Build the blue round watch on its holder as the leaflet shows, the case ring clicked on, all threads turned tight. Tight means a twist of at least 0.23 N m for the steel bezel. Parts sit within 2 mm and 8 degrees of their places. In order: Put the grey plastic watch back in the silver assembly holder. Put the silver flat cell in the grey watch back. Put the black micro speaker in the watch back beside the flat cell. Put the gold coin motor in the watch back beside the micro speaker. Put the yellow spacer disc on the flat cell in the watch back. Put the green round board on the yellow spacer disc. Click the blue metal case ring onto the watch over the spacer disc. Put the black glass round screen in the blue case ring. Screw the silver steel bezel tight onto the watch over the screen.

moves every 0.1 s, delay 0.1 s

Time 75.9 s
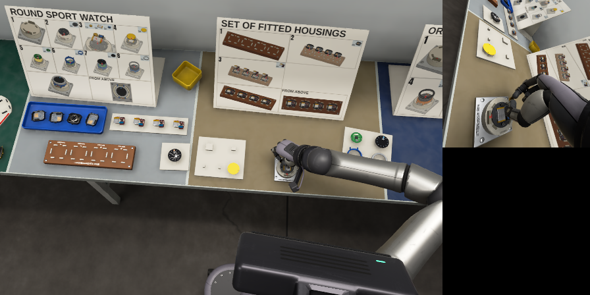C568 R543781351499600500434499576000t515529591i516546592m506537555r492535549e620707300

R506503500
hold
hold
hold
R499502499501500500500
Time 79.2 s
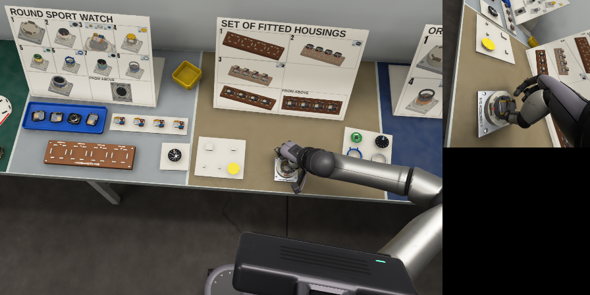C568 R544780349500600500442500581008t515525591i515552592m506537558r492534552e621708299

R495488492500518500500
R497492495500513500500r500500502
Rm500500501
hold
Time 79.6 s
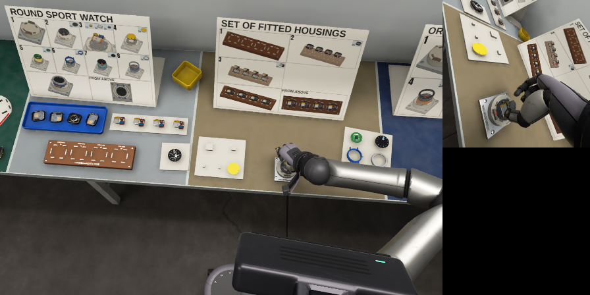C568 R543776347500600500457500590006t515526591i515553592m505536561r492534555e620707300

Ri500500499
Rm500500501
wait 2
Rt500497503i499503505
Rt500488511i498514512
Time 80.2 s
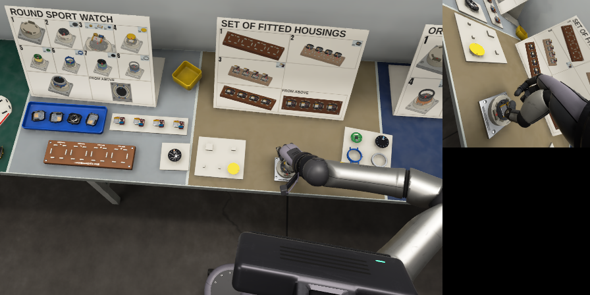C568 R543776347500600500459500591007t515526591i515554593m505536562r492534556e620707300

Rt500477514i498527513
Rt499470509i499528507
Rt499475502i500521500
Rt498485499
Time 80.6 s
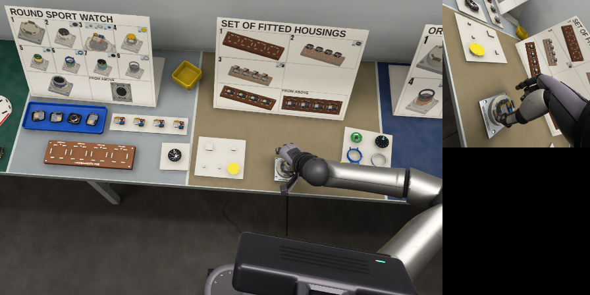C568 R543776347500600500459500591053t514496605i513586605m505536563r492534556e620707300

hold
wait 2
R495496499500504500500t500504501i500495501
R490493499500508500500t500513501i500488501
R479492499500514500500t500515501i500488501e481499520
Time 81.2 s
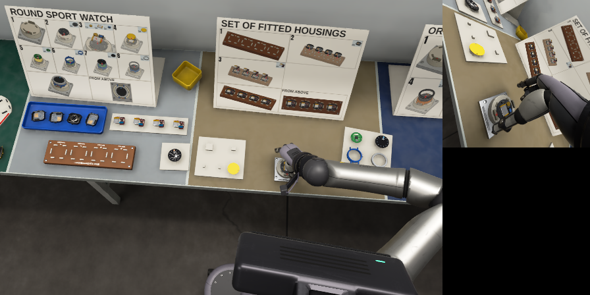C568 R543776346500600500460500592056t513492604i513584605m505536563r492534556e619707301

R468494500500517500500t500512500i500492499e468500530
R454498501500520500500t500511500i500492499e451502541
R443502501500521500500t500505500i500490500e437504546
R436506501501522500500t500505500i500495500e428507545
